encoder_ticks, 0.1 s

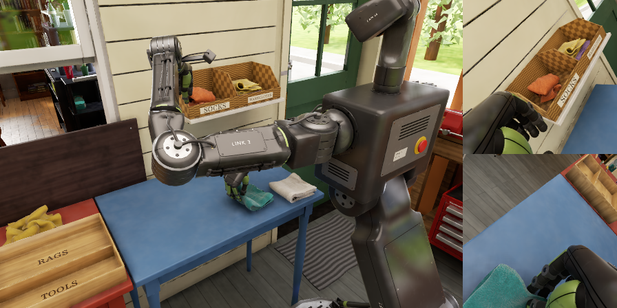R joints 66 -5 -92 70 76 -53 -24, 399 187 844, 6 -12 -99, -11 99 -13, 5, tips 16 34 125, 24 52 126, 4 54 126, -12 48 122, -28 49 109. L joints 96 81 -61 105 107 -71 -7, 450 341 1250, 23 -15 -96, -79 55 -27, 26, tips 15 -26 124, 21 -67 125, 4 -68 125, -12 -68 122, -28 -70 109. Torso joints 472. Base. Camera -411 733 1536, 75 -47 -46, -54 -84 -2
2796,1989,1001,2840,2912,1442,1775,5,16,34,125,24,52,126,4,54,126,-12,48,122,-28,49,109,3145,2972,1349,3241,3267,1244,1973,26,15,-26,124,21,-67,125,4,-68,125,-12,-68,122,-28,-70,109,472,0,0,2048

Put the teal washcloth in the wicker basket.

2801,2009,1016,2868,2923,1438,1776,0,19,67,109,19,34,117,5,43,120,-12,47,121,-27,50,109,3145,2973,1349,3241,3267,1244,1973,26,15,-27,124,21,-67,125,4,-68,125,-12,-67,122,-28,-70,109,472,0,0,2048
